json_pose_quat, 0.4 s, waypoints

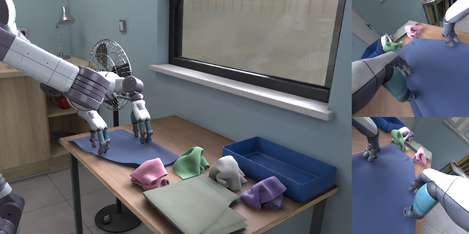R 462 54 31, -1 0 -100, 50 -87 0, 59, tips 22 18 153, 30 98 154, 6 98 154. L 651 142 33, 0 0 -100, -37 93 0, 59, tips 21 -19 153, 30 -97 155, 6 -98 155. Base. Camera 528 -1338 619, 18 93 -31, 98 -19 2
{"right": {"position": [0.462, 0.054, 0.031], "rotation": [0.001, 0.966, 0.258, -0.003], "gripper": 0.059, "thumb": [0.022, 0.018, 0.153], "index": [0.030, 0.098, 0.154], "middle": [0.006, 0.098, 0.154]}, "left": {"position": [0.651, 0.142, 0.033], "rotation": [0.001, 0.189, -0.982, 0.002], "gripper": 0.059, "thumb": [0.021, -0.019, 0.153], "index": [0.030, -0.097, 0.155], "middle": [0.006, -0.098, 0.155]}, "base": [0.000, 0.000, 0.000]}

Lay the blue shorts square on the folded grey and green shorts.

{"right": {"position": [0.462, 0.054, 0.025], "gripper": 0.060, "thumb": [0.022, 0.017, 0.153]}, "left": {"position": [0.651, 0.142, 0.025], "thumb": [0.021, -0.018, 0.153], "index": [0.030, -0.098, 0.155], "middle": [0.006, -0.098, 0.154]}}
